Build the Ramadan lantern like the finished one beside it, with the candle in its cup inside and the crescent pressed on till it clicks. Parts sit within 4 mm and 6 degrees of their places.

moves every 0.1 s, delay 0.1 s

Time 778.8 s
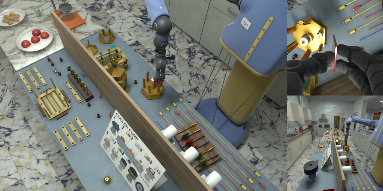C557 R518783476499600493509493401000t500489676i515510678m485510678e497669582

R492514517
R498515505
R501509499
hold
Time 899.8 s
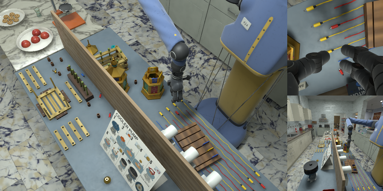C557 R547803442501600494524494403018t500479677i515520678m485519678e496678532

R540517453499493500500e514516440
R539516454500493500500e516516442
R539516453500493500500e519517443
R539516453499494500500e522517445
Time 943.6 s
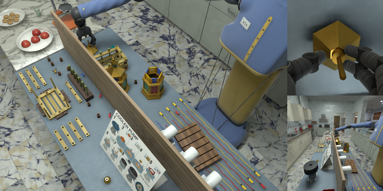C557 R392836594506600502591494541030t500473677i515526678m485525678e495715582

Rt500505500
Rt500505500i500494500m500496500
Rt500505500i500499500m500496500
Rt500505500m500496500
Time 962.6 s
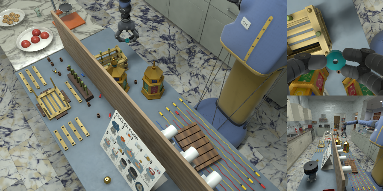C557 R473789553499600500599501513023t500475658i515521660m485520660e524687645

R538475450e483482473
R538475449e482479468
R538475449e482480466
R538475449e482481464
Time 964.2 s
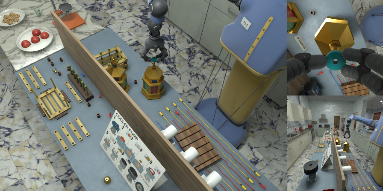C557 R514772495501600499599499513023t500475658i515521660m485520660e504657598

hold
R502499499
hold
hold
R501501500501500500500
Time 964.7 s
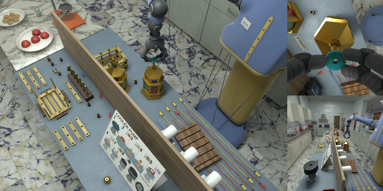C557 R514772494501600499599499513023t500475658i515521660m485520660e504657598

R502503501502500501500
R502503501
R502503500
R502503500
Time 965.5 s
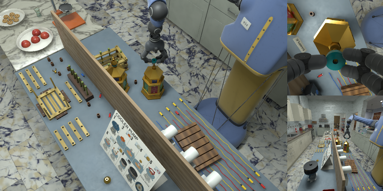C557 R514776495501600501599499513023t500475658i515521660m485520660e503659596

hold
hold
R502504500
R502511500
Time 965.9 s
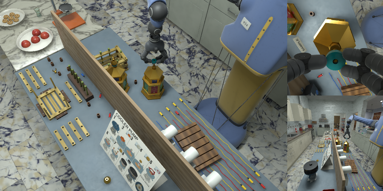C557 R514777495501600501599499513023t500475658i515521660m485520660e503659596

R502518500e497509499
R502522499
R501518500
R502512500
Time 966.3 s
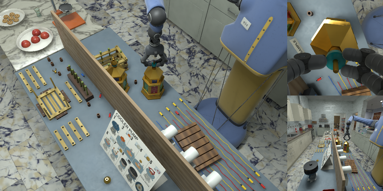C557 R514785495501600501599499513023t500475658i515521660m485520660e502662594

R502505500
hold
hold
hold
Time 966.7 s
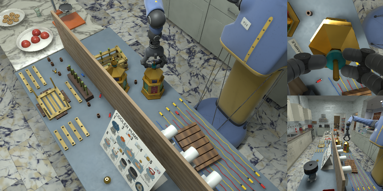C557 R514787495501600501599499513023t500475658i515521660m485520660e501664594

Rt500502500
Rt500499504i500501503m500502503
R502499500t500476518i500527518m500527518
Rt500449520i500554520m500554520
Rt500442511i500562511m500562511
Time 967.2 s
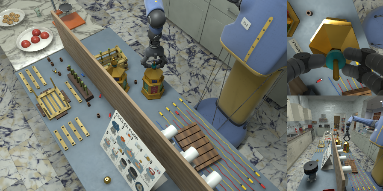C557 R514787495501600501599499513052t500461672i515536673m485536673e501665594

Rt500462501
Rt500484498
Rt500492498i500507498m500507498
hold
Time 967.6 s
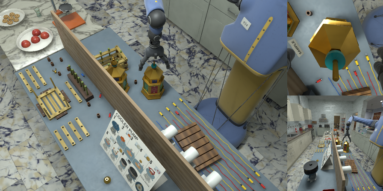C557 R514787495501600501599499513152t500413678i515588679m485588678e501665594

R501497499t500496499m500502500
R501491499
R502484499
R502478500
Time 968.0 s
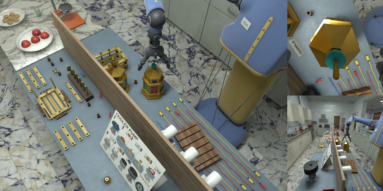C557 R514785495501600501599499513152t500408677i515590678m485591678e502663594

R502475500
R501473500e505488507
R501472499e506485506
R501465498e507483507
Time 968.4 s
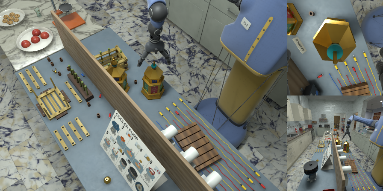C557 R514774495501600500599499513152t500408677i515590678m485591678e504657597

R501458499e509481508
R501454499e510479508
R502457499e509482507
R502467499e510479504
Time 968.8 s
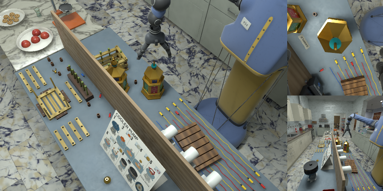C557 R514757495501600500599499513152t500408677i515590678m485591678e508648599

R501479500e510478502
R501489499e506486501
Re502496501
hold
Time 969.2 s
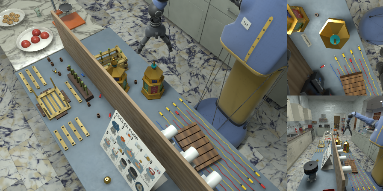C557 R514749495501600500599499513152t500408677i515590678m485591678e511641599

hold
hold
B502496505
B507489514
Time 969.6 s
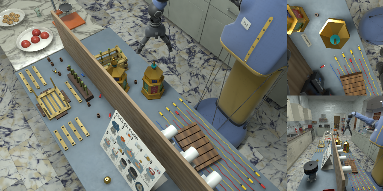C557 R514749495501600501599499513152t500408677i515590678m485591678e511641599

B512482524
B516476533
B520469541
B524464548
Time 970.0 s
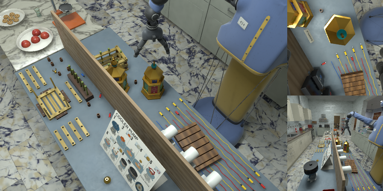C557 R508749487501600501598499520152t500408677i515590678m485591678e498641591

B527460554
B529458558
B531456560
B531456560
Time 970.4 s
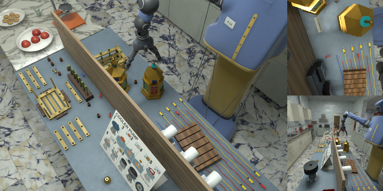C557 R495749466501600501593499537152t500408677i515590678m485591678e462641562

B530457559
B528460556
B525463550
B522468543
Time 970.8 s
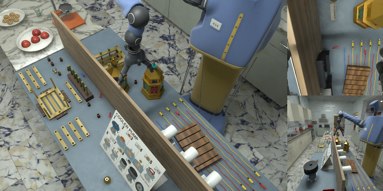C557 R486750446501600501586499551152t500408677i515590678m485591678e443640540

B518474536
B513480527
B508487517
B504495507
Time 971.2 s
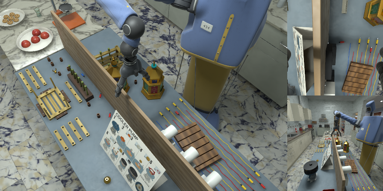C557 R482750430500600501580499560152t500408677i515590678m485591678e429640520

hold
hold
hold
hold
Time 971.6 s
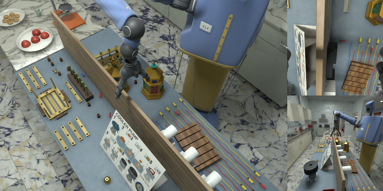C557 R483749429500600501579499561152t500408677i515590678m485591678e427641518

R499491499t500505500i500496500m500495500e504490504
R499483495500499500500t500512500i500488500m500488500e510479503
R495484480500496500500i500488500m500489500e511482492
R488492464500492501500t500510499i500489499m500490499e509492479
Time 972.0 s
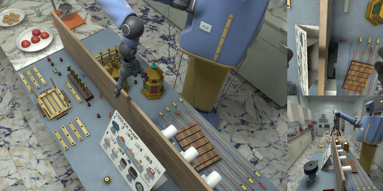C557 R481745427501600501578499562143t500416677i515582679m485582679e431634516

R482501450500487500500t500508499i500489499m500490499e509499468
R478508444499483500500t500507500i500488500m500489500e510503462
R478511444499481501500t500506500i500487500m500488500e511504461
R479511447498480501500t500506500i500487500m500488500e509510461
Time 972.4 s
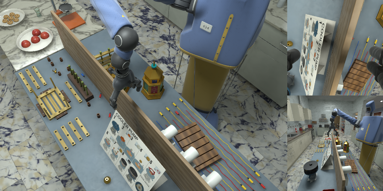C557 R474746408501600502566498575121t500426677i515569678m485570678e435633505

R481516449498479501500t500507500i500488500m500488500e508516460
R481523450498478501500t500508500i500487500m500488500
R482533452498479501500t500509500i500487500m500488500
R483540455498481501500t500509500i500488500m500488500
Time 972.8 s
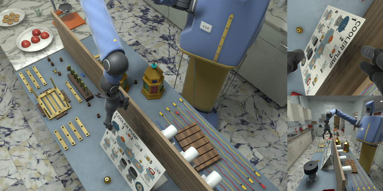C557 R464754386501600502540498592098t500434677i515554678m485556678e439638486

R484544458498483501500t500510500i500488500m500488500e512526459
R485546461498484501500t500510500i500495500m500489500e514527460
R487547463498485501500t500510500i500495500m500495500
R488550466498486501500t500511500m500496500
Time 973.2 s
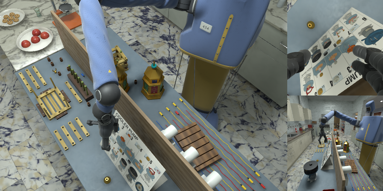C557 R455775364501600501512499599070t500447677i515540678m485540678e447651464

R488552469499488501500t500512500
R489554471499490501500t500501500i500498500m500496500
R490555471498492501500t500501500i500499500m500499500
R490555472498493501500t500502500m500499500
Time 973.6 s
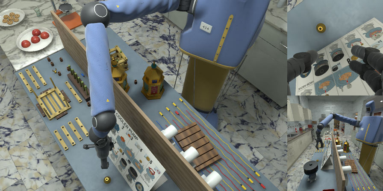C557 R450795352501600502496498600057t500458677i515538678m485537678e452663452

R491556475498494501500t500507499i500497499m500497499e520549468
R493557478498496501500t500504500i500501500m500501500
R495554483i500501500e515558479
R497550490499499501500e510564486
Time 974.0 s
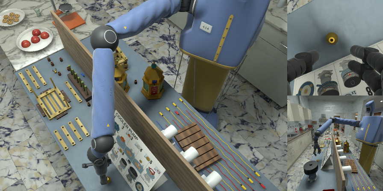C557 R445819340501600501487499599052t500461676i515536677m485535678e460682439

R499538496499500501500e506555494
R501525500e504538497
R502511502e502523498
R502503502e503514498
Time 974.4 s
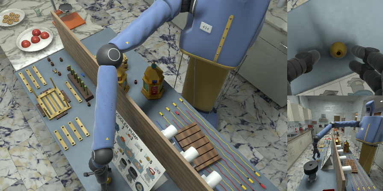C557 R444837337500600500487500599054t500461677i515537678m485537678e461703436

Re505506496
hold
hold
hold
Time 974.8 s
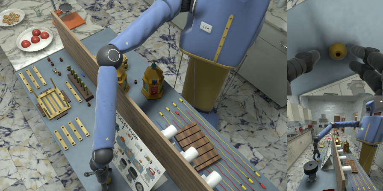C557 R444838337500600500487500599054t500461677i515537678m485537678e461703436

hold
hold
R501498501
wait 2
R503503504
R504508506
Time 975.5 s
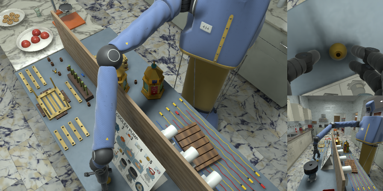C557 R444838337500600500487500599054t500461677i515537678m485537678e461703436

R503514505e503522500
R503517502e506530497
R502517501
R502513501
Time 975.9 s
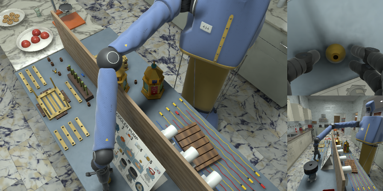C557 R444844338500600500487500599054t500461677i515537678m485537678e461709437

R501505501
hold
hold
Rt500505500i500497500m500496500
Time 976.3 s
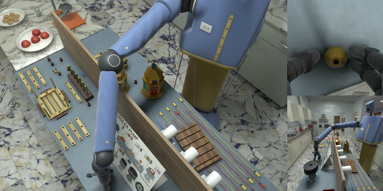C557 R444847338500600500487500599054t500461677i515537678m485537678e462712437

Ri500496500m500495500
Rt500505500i500496500
R502500501t500506500i500496500m500495500
Ri500496500m500495500
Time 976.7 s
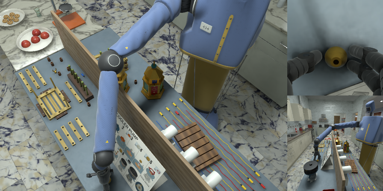C557 R444847338500600500487500599044t500466677i515533678m485532678e461712437

Rt500506499i500496500m500495500
Rt500506499i500496500m500495500
Rt500505500i500496500m500496500
Rt500504500i500496500m500496500
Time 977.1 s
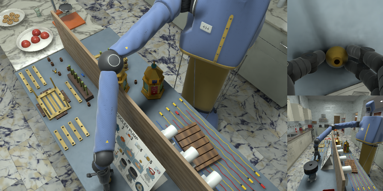C557 R445847339500600500487500599034t500472676i515529678m485528678e462712437

Rt500499500i500501500m500500501
Rt500503499i500499499m500498499
Rt500506498i500496499m500496499
Rt500508498i500495499m500494499
Ri500495499m500494499
R501499501i500495499
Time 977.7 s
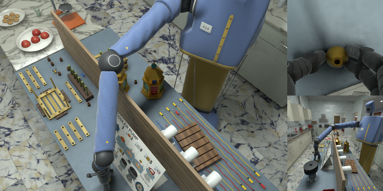C557 R445847338500600500487500599032t500473676i515528677m485528678e462712436

R501496501t500507498
R501492501500500500500
R501486501
R502482501
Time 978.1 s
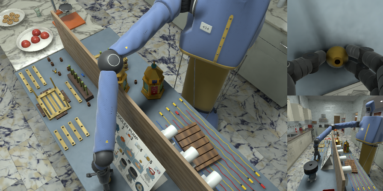C557 R444845339500600500487500599032t500473676i515528678m485527678e461711437

R502483501
R502488500
R501494500
hold
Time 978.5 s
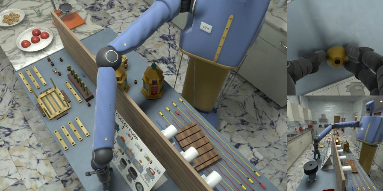C557 R445840338500600500487500599032t500473676i515528678m485527678e460708438

R501498501
hold
hold
hold
R501492501
